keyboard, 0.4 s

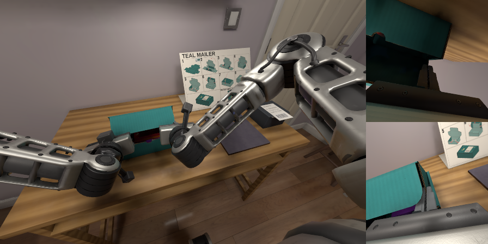R -38 327 360, -24 41 88, 97 8 23, 2. L -225 326 300, -31 41 86, -93 7 -37, 2. Base. Head -17 41. Camera 434, 0 66 75, 100 0 0

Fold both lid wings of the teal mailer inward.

R> f1 x2 L> d1 s1 z16
